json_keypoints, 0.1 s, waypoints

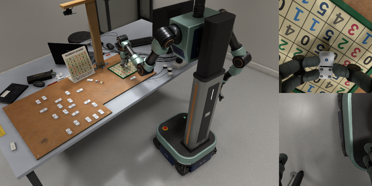R 3 -309 447, 0 0 -100, 9 100 0, 126, tips 0 -75 146, 12 74 147, -12 74 147. L 522 279 789, 0 0 -100, -63 77 0, 18, tips 0 19 130, 12 -16 131, -12 -16 131. Base. Camera -864 1012 1793, 65 -41 -64, -55 -83 -3
{"right": {"points": [2.6, -309.6, 566.8, -3.7, -382.1, 446.6, 9.0, -236.6, 447.0], "thumb": [0.0, -74.9, 145.6], "index": [11.5, 73.6, 146.7], "middle": [-11.5, 73.6, 146.7]}, "left": {"points": [522.2, 279.0, 909.0, 510.5, 293.5, 789.0, 534.2, 264.4, 789.0], "thumb": [0.0, 18.7, 129.6], "index": [11.5, -15.9, 130.9], "middle": [-11.5, -16.0, 130.9]}, "base": [0.0, 0.0, 0.000]}

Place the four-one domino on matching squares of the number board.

{"right": {"points": [2.3, -309.3, 567.0, -3.9, -381.8, 446.8, 8.8, -236.3, 447.1]}, "left": {"points": [517.9, 229.8, 909.1, 513.6, 240.3, 789.1, 522.3, 219.2, 789.1], "thumb": [0.0, 14.9, 128.5], "index": [11.5, -13.2, 129.8], "middle": [-11.5, -13.2, 129.8]}}
